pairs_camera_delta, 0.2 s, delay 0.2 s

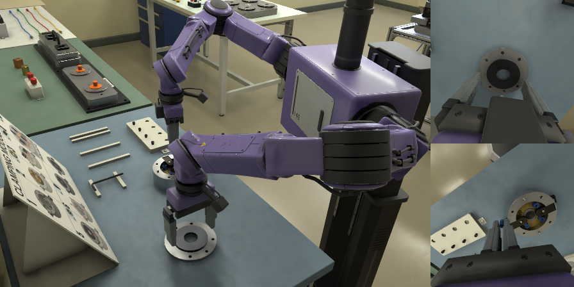R -123 -16 1128, -2 84 54, 25 53 -81, 11. L -55 197 879, -3 85 53, 83 -27 48, 92. Base. Camera 680, 2 -85 -53

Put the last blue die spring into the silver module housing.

R: position x=+14 y=+37 z=-30 rotation rx=-0.6 ry=+0.0 rz=+0.0 grip=-11 | L: position x=+0 y=+0 z=+0 | base forward=+0 left=+0 turn_left=+0.0
